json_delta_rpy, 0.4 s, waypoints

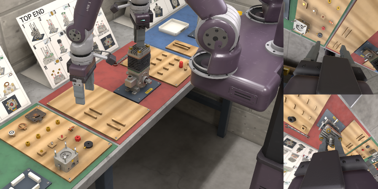R 442 -2 1073, 0 0 -100, -76 64 0, 26. L 422 318 1034, 0 0 -100, 34 -94 0, 68. Base. Camera -291 1036 1771, 46 -66 -59, -82 -58 2

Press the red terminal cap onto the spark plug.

{"right": {"position": {"x": -4.5, "y": -15.2, "z": 42.0}, "rotation": {"roll": 0.0, "pitch": -0.1, "yaw": 6.2}}, "left": {"position": {"x": -0.4, "y": -0.1, "z": 0.2}}, "base": {"forward": -0.1, "left": 0.1, "turn_left": 0.0}}
